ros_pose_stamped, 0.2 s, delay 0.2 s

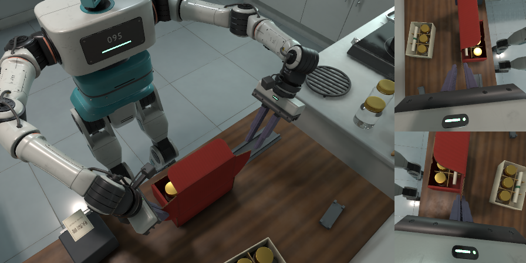R 617 -152 156, 0 41 -91, 100 -1 0, 2. L 621 166 235, 1 -44 -90, -100 -8 3, 22. Base. Camera 942 -273 928, -50 37 -78, 60 80 0
right_pose: {position: {x: 0.6170, y: -0.1518, z: 0.1562}, orientation: {x: -0.694, y: -0.689, z: -0.147, w: 0.146}}
right_gripper: {position: 0.0020}
left_pose: {position: {x: 0.6207, y: 0.1657, z: 0.2351}, orientation: {x: 0.717, y: -0.660, z: 0.154, w: 0.161}}
left_gripper: {position: 0.0220}
base: {forward: 0.0000, left: 0.0000, turn_left: 0.000}

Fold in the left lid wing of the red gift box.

right_pose: {position: {x: 0.6167, y: -0.1517, z: 0.1562}, orientation: {x: -0.694, y: -0.689, z: -0.147, w: 0.146}}
right_gripper: {position: 0.0002}
left_pose: {position: {x: 0.6208, y: 0.1780, z: 0.2091}, orientation: {x: 0.689, y: -0.694, z: 0.145, w: 0.150}}
base: {forward: 0.0002, left: -0.0001, turn_left: 0.000}
